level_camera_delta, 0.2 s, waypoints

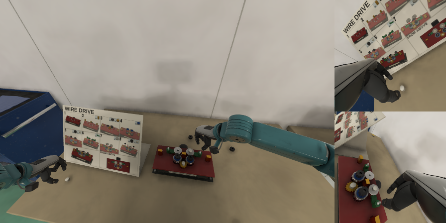R 153 453 339, 0 100 1, -45 -1 89, 9, tips 15 29 125, 16 64 126, 7 43 68. L -468 532 245, 0 100 0, 3 0 -100, 22, tips 15 -21 124, 15 -72 125, 6 -44 74. Base. Camera 599, 0 61 79, 100 0 0

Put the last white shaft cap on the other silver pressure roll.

R600490490499525500499t500500500i500499500m500500503 L500510500500500500490t500492500i500508500m500500500 B500500500
